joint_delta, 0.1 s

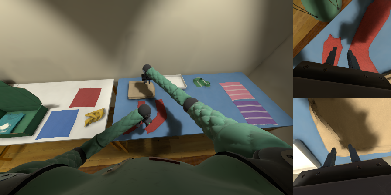R joints 46 13 -48 68 33 -87 35, 930 -58 911, 17 0 -99, -2 100 -1, 38. L joints 16 22 -56 119 26 -108 13, 470 -12 891, 0 0 -100, 77 64 0, 34. Torso joints 916. Base. Camera 140 -4 1667, 61 -4 -79, -6 -100 0

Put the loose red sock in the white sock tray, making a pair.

R468536510570513464510497 L499494489490493508495500 B500500500
